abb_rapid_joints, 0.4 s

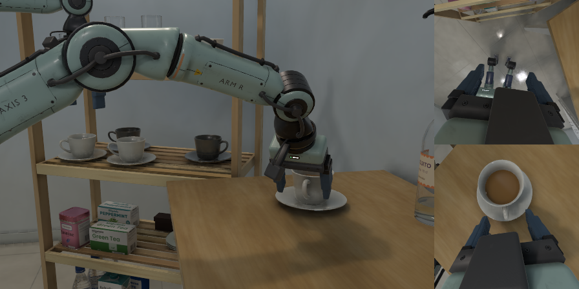R joints 26 33 -15 56 29 53 -63, 482 -516 60, 52 9 -85, 17 -99 0, 80. L joints -37 28 1 68 -23 88 38, 364 -10 205, 0 0 -100, 0 -100 0, 94. Torso joints 180. Camera -253 -827 320, 80 56 -22, 58 -82 0
T_ROB_R: MoveAbsJ [26.0,33.3,-15.0,55.6,29.3,52.6,-63.2], vmax, fine, tool0;
T_ROB_R: g_MoveTo 79.8;
T_ROB_L: MoveAbsJ [-37.1,27.8,1.1,68.2,-23.0,87.8,37.8], vmax, fine, tool0;
T_ROB_L: g_MoveTo 94.0;
Set_torso [180.2];

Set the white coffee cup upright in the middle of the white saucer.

T_ROB_R: MoveAbsJ [26.4,23.1,-15.8,60.3,27.3,58.2,-62.9], vmax, fine, tool0;
T_ROB_R: g_MoveTo 93.8;
